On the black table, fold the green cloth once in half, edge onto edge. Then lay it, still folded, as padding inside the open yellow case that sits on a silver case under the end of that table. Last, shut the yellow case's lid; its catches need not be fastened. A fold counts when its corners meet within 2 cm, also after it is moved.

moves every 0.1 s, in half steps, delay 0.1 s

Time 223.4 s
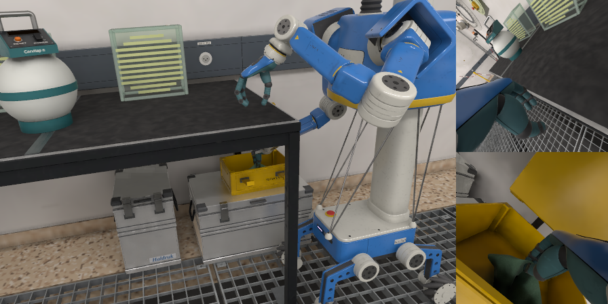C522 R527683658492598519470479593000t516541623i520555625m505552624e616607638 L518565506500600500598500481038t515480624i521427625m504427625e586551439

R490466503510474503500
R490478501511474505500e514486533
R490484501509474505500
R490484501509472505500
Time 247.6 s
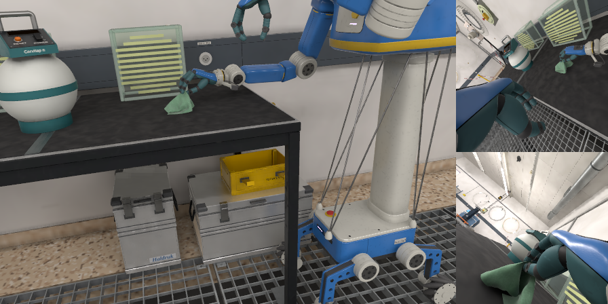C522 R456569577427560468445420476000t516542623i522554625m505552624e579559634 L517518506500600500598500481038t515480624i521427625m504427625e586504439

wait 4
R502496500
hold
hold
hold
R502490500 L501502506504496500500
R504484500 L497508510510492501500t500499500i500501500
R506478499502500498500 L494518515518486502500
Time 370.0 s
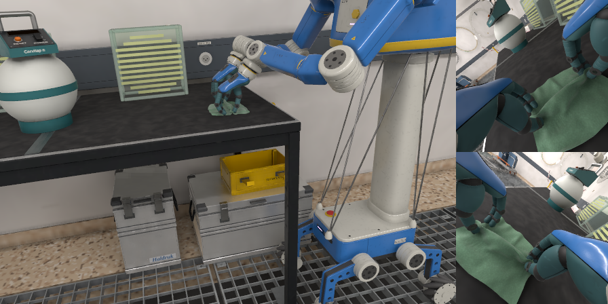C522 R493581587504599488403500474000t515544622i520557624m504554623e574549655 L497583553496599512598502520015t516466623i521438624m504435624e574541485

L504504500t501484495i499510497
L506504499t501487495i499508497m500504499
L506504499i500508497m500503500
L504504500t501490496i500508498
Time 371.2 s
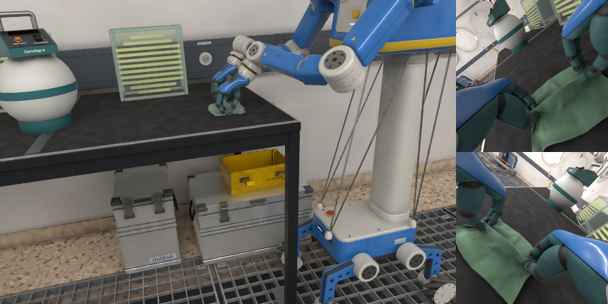C522 R493581587504599488403500474000t515544622i520557624m504554623e574549655 L497584553495599512598502520000t516458622i521444624m504443622e574541485

L504506500t501484493i499512495
Lt501483493
Li500513495m500503500
L504508498
Li499514495m500504500
Lt501482492
hold
Li499515494m500504499
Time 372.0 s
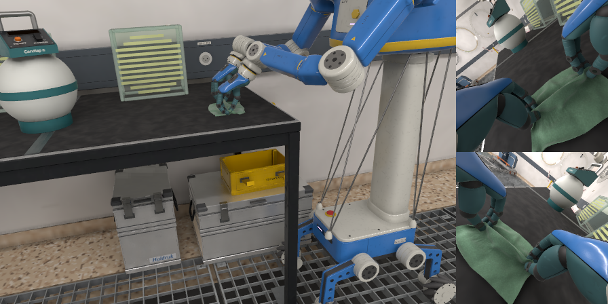C522 R492581587504599488403500474000t515544622i520557624m504554623e574549655 L497583553495599512598502520000t516458622i520444625m504445622e574541485

L504506498
R500490498 L506498499504500498500t502481492
R500480498500502502500 L508486499505498495500m501504499
R498470496 L508472499
R500464498 L508460501t502480491i500516493m501505498
R500466498 L508460501502500500500
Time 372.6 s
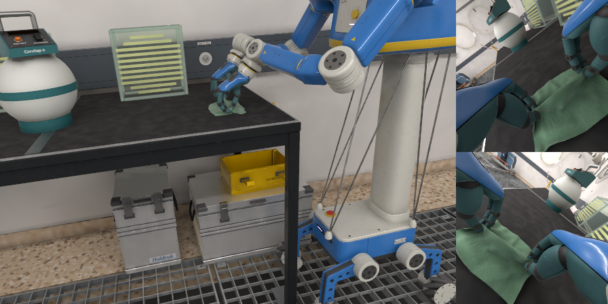C522 R492578586503599488403500475000t515544622i520557624m504554623e572548655 L498580554497599515598500521000t516458622i520444625m504445623e574541484

R502474500 L508464501
R502484498 L506476499
hold
hold
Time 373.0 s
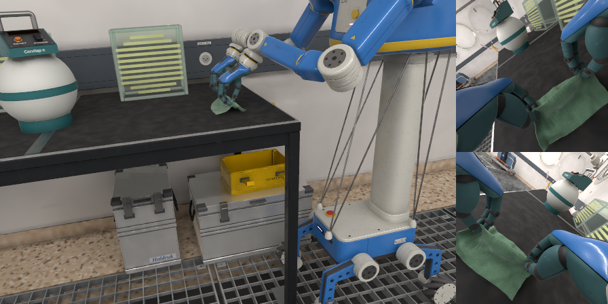C522 R492573586503599488403500475000t515544622i520557624m504554623e571547656 L499575554497599515598499521000t517458623i522444625m505446623e573540484

hold
hold
R510498501 L510496501
R521500504 L521496504
R525502505 L525496505498500500500
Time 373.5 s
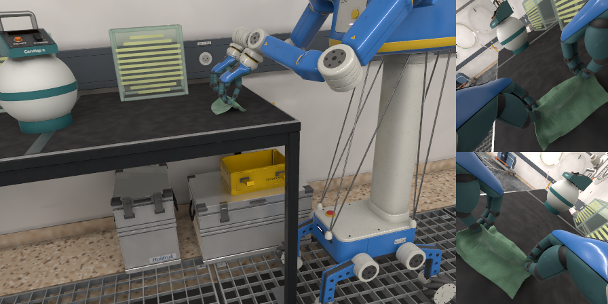C522 R493574587503599488403500475000t515544622i520557624m504554623e572548656 L501574554498599516598499520000t517458623i522444625m505446623e574541484

R523500505500498500500 L523496505
R514500502 L514496502
hold
L502498498
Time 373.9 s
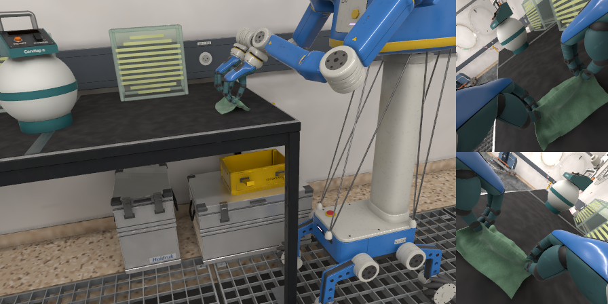C522 R496574588503599488403500474000t515544622i520557624m504554623e575548658 L504574555497599515598500521000t517458623i522444625m505446623e575541484

hold
hold
R502482498501500494500 L502482500502502496500
R498468496503500488500 L500468498503502492500
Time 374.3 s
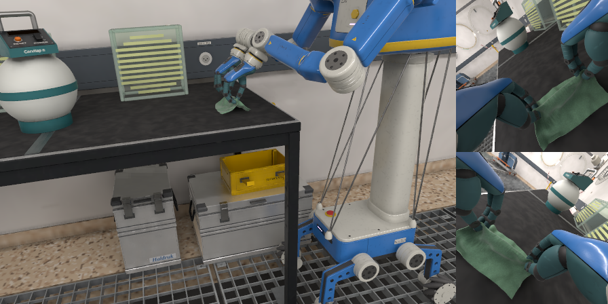C522 R496574587505599488403501474000t515544622i520557624m504554623e574547657 L504573555499599515598498520000t517458623i522444625m505446623e574541484

R494458497504502483500 L494460497504500485500e474476503
R492462497506502479500 L491462495506500479500
R491466495507500475500 L489468495507500473500
R491476495507500473500 L491478495507500473500
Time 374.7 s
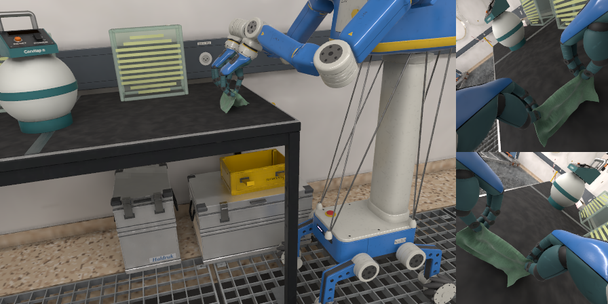C522 R495566587519598492404516475000t515544622i520557624m504554622e563544654 L502566555512597519597484520000t517458623i522444625m505446623e569536485

R489480495507500471500 L490480497507500473500
R490482497507500471500 L490482497507500473500
R491482495507498473500 L492484497507500473500e469468510
R493484495507500475500 L494486497505500475500e468462500
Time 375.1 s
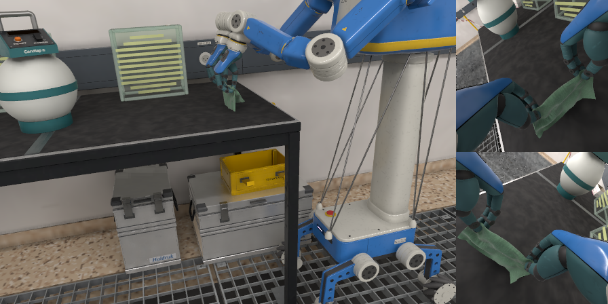C522 R493563587538592496410536476000t515544622i520557624m504554623e552539649 L501563555531592523592464518000t517458623i522444625m505446623e564532488

R496486497506500481500e464478484 L495486495504500481500e476468501
R498490498503500488500e475478497 L498490496503500488500
R500492500501500494500
L502496500
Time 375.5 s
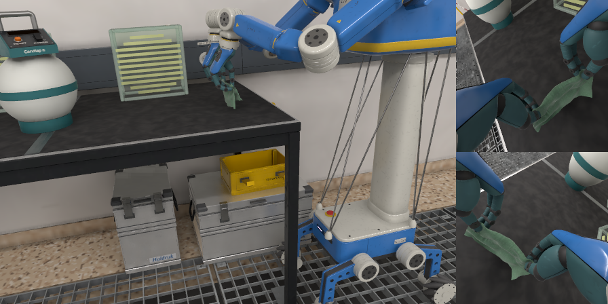C522 R492561586548588498414546477000t515544622i520557624m504554623e547536647 L500562554540588525588455518000t517458623i522445625m505446623e560527489

hold
hold
R502498498
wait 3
R504500498 L504500498
R504514500500500502500 L506514497
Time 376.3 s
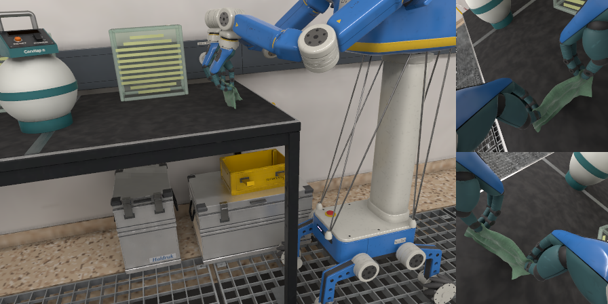C522 R492561586548588499414546477000t515544622i520557624m504554623e547536647 L500562554540588525588455518000t517458623i522445625m505446623e560527489

R504532500 L504530498
R496544497499500506500 L494544497500500504500
R483550494497500512500 L481548494499500510500
R471548491496500517500 L471548489496500517500
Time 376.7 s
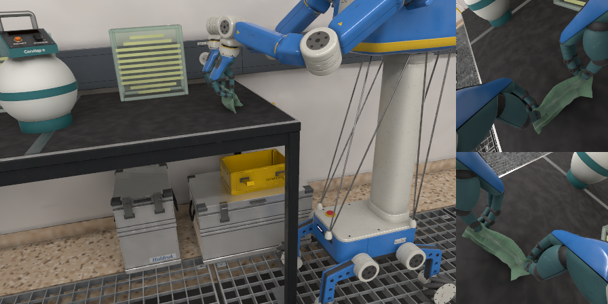C522 R491570586544590498412542477000t515544622i520557624m504554623e550539647 L498570554538589525589458518000t517458623i522444625m505446623e562530489

R463542490496500519500 L462542488496500519500
R458534489496500521500 L460534489496500521500
R458530489496500521500 L460528489496500519500
R462524488496500517500 L462522488496498517500
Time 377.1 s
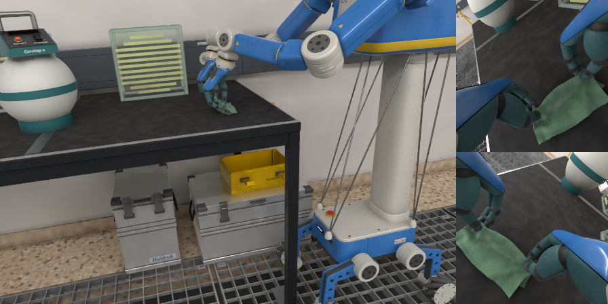C522 R481578584532595495408530476000t515544622i520557624m504554623e551541646 L489578552526594522594470519000t517458623i522444625m505446623e563531490

R465516490496500515500 L465516490498498514500
R469510492497500512500 L469512492497500512500
R473508493497500510500 L473508493497500510500
R485502494 L485502496
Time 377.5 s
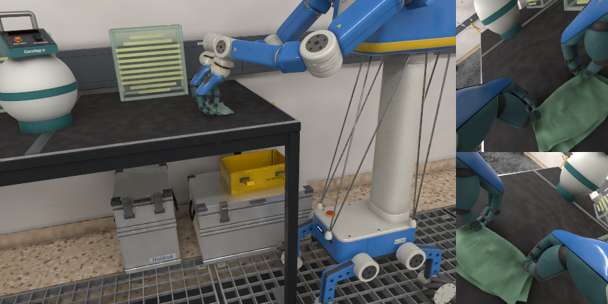C522 R474582582524597493406521475000t515544622i520557624m504554623e551541643 L482582550518596520596478520000t517458623i522444625m505446623e562531492

R496498497 L496498497500500502500
L502496498
hold
hold
hold
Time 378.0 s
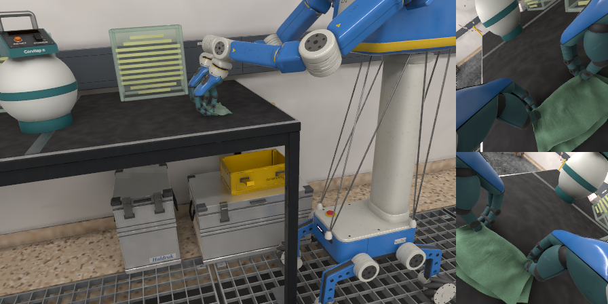C522 R473582582523597493405520475000t515544622i520557624m504554623e550541643 L481582550517597520596479520000t517458623i521444625m505446623e562531492

Rt502515493i500487495m500498499 Lt501482493i498514495m500503499
Rt501503498i501495498m500503501 Lt500494497i499505497m500498500
Rt500490502i501504501m500508503 Lt499508501i500495500m500492502
Rt500485503i501507501m500510503 Lt499513502i501492501m500490502
Rt500484503i501508502 Lt499514502i500490501m499492501
Rt500491501 Lt499508501i500495500
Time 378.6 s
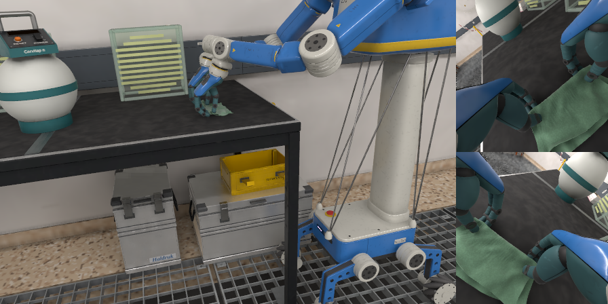C522 R473582582523597493405520475016t515532624i521563625m504562625e550541643 L481582550517597520596479520017t515469624i521437625m504436625e562531492

Rt500497500i500501500 Lt500502500m500499500
Rm500503500
Rt500501500
hold
Rm500502501
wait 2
R502484498498502504500t500499500i500501500m500503501 L502486500499500506500t500501500i500499500m500499500
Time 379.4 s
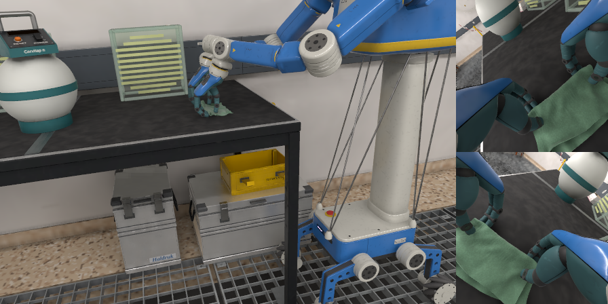C522 R473582582523597493405520475020t515529624i521564625m504565625e550541643 L481582550517597520596479520020t515471624i521436625m504435625e562531492

R504472500499502510500t500495500i500505500m500507501 L504474500497500510500t500505500i500495500m500496500
R512464501498500514500m500505500 L510466501498500514500
R523464503496500517500t500494500i500506500m500504500 L521466504496500517500t500506500i500494500m500494500e509504477
R533464506494500521500t500492500i500508500m500506499 L533466506494500521500t500508500i500493500m500492500
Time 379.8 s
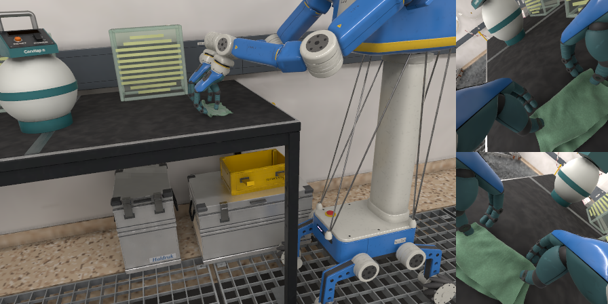C522 R474577582516598491404513475029t515525624i521568625m504570626e554542647 L482577550510598518597487520028t515475624i521431625m504432625e564532488

R539466509495500523500t500495500i500505500m500504500 L541464509495500523500t500506500m500494500
R537472508496500519500t500493500i500507500m500506500 L539470507496500521500t500507500i500493500m500493500
R529478505498500514500i500504500 L531478504498500514500
R514488500 L514488500
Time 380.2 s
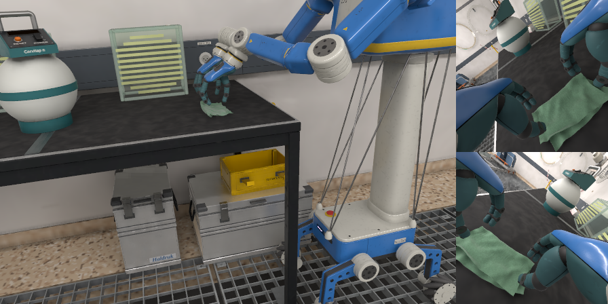C522 R481571584502599488403499475043t515518624i521576625m504576625e562545653 L488571552495599515598502520044t515483624i521423625m504423625e568535483

hold
L500498500
L502498500
hold
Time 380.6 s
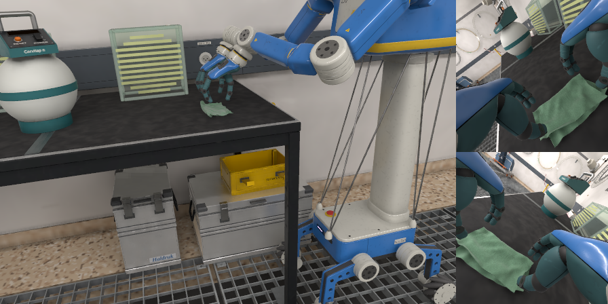C522 R481571584500599488403497475047t515516624i521578625m504578625e563545653 L489571552494599514598503520048t515484624i521422625m504421625e568535483

hold
R504494498
hold
hold
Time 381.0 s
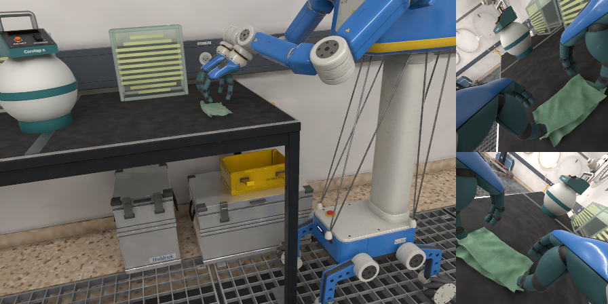C522 R482571584500599488403497475047t515516624i521578625m504578625e563545653 L489571552494599514598503520048t515484624i521422625m504421625e568535483

hold
R503498496497498504500 L506498499499502506500
R505500491493494509500 L508502499499502512500
R508504485490490515500 L512506497500504516500
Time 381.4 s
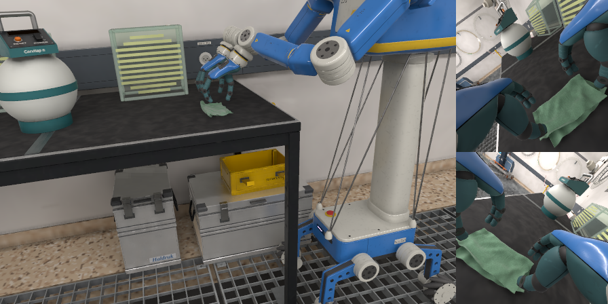C522 R482571583497599485404493474047t515516624i521578625m504578625e564545654 L489571552490598514598507519048t515484624i521421625m504421625e569536483

R508504481486488518500 L514506496499506522500
R508508479482488520500 L516508496499506526500
R508508479483488522500 L518510498499506526500
R508512481484488520500 L514512498499506522500
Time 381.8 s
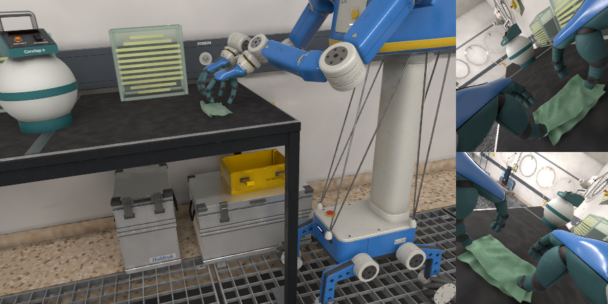C522 R482573579486595474408477467047t515516624i521578625m504578625e572548655 L491573551474596514596524515048t515484624i521421625m504421625e575540479

R506512485488490516500 L510514499500506516500e519508488
R503518490 L506520497501502508500e511506495
R503520492 L502520498500500504500e508506499
R503516496 L502514500
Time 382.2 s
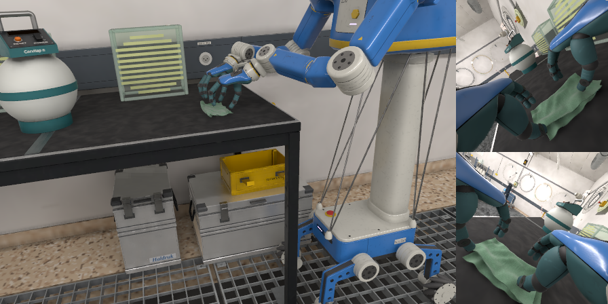C522 R483576576480593468412469465047t515516624i521578625m504578625e575550655 L492577551467593514594531513048t515484624i521421625m504421625e579542477

hold
hold
hold
R502500498 L502502500
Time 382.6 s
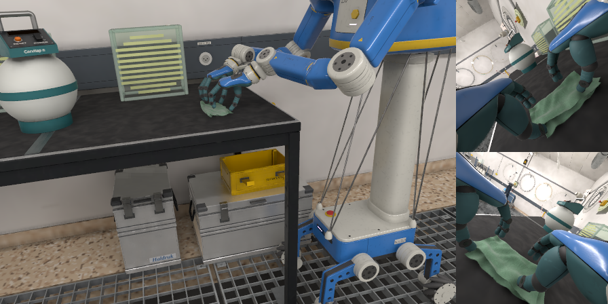C522 R483578576481593468412469465047t515516624i521578625m504578625e576550655 L492578551467593514594531513048t515484624i521421625m504421625e579542478

R500504498 L502508500
R500508498 L502510500
R502506500 L502508500
hold
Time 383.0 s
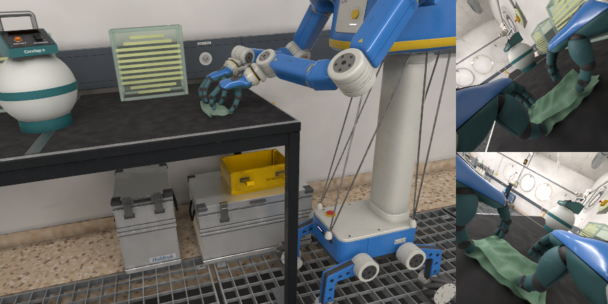C522 R482579576481593468412469465047t515516624i521578625m504578625e576550655 L492580552467593514594531513048t515484624i521421625m504421625e579543478

hold
R502498500 L502496500
hold
hold
L502500500
